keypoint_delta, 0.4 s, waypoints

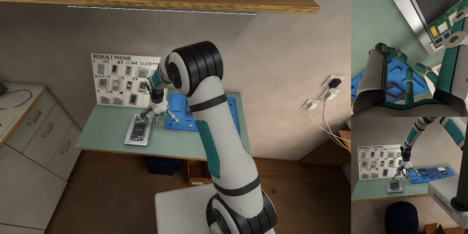R -88 769 583, 0 100 2, 11 -2 99, 26, tips 0 -21 133, 113 -36 130, 12 17 133, -12 17 132, -113 -36 129. Base. Camera 817, 0 80 61, 100 0 0

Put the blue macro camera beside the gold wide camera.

R559497480501500492502501501t500500501i500500500m500500499r500500500l500500500 B500500500
